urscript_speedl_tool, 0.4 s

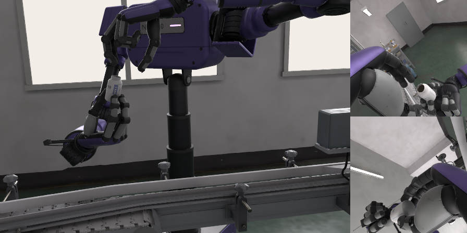R -235 209 1260, 34 -94 -4, 71 29 -64, 37, tips 24 50 218, 43 113 219, 10 114 220, -18 75 98, -39 74 89. L -162 80 1239, -29 96 3, 96 29 2, 68, tips 27 -35 217, 41 -129 220, 11 -129 219, -17 -71 115, -37 -69 104. Camera 1391, -1 22 98, 100 3 0

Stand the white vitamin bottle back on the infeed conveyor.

speedl(in_tool([0.000, 0.000, 0.000, 0.00, 0.00, 0.00]), a=5) # right
rq_move(222) # right
set_thumb([0.000, 0.000, 0.000]) # right
set_index([0.000, 0.000, 0.000]) # right
set_middle([0.000, 0.000, 0.000]) # right
set_ring([0.000, 0.000, 0.000]) # right
set_little([0.000, 0.000, 0.000]) # right
speedl(in_tool([0.027, -0.043, 0.139, 0.03, 0.01, 0.01]), a=5) # left
rq_move(153) # left
set_thumb([0.000, 0.000, 0.000]) # left
set_index([0.000, 0.000, 0.000]) # left
set_middle([0.000, 0.000, 0.000]) # left
set_ring([0.000, 0.000, 0.000]) # left
set_little([0.000, 0.000, 0.000]) # left
